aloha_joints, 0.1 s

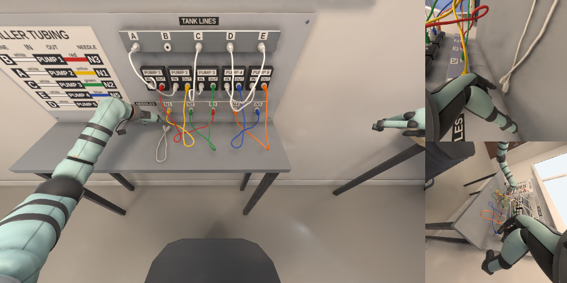R joints -3 77 48 118 143 -103 -25, 364 -405 1132, 46 -12 -88, 26 97 1, 26, tips 13 13 91, 13 66 91, 5 37 62. L joints 46 39 -13 75 87 -79 -55, 642 275 904, 51 16 -85, -20 98 6, 55, tips 13 7 104, 13 -84 106, 6 -37 63. Torso joints 246. Base. Head 0 43. Camera 139 -1 1367, 64 0 -77, 0 -100 0
[0.800, 0.683, -0.219, 1.314, 1.526, -1.387, -0.951, 0.68, 0.013, 0.007, 0.104, 0.013, -0.084, 0.106, 0.006, -0.037, 0.063, -0.056, 1.345, 0.836, 2.061, 2.495, -1.797, -0.436, 0.32, 0.013, 0.013, 0.091, 0.013, 0.066, 0.091, 0.005, 0.037, 0.062, 0.246, 0.000, 0.000, 0.000, 0.000, 0.749]

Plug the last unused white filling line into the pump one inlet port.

[0.806, 0.679, -0.220, 1.303, 1.521, -1.381, -0.956, 0.68, 0.013, 0.007, 0.105, 0.013, -0.085, 0.105, 0.006, -0.037, 0.063, -0.055, 1.345, 0.836, 2.060, 2.495, -1.797, -0.437, 0.32, 0.014, 0.012, 0.091, 0.013, 0.066, 0.091, 0.005, 0.037, 0.062, 0.246, 0.000, 0.000, 0.000, 0.000, 0.749]
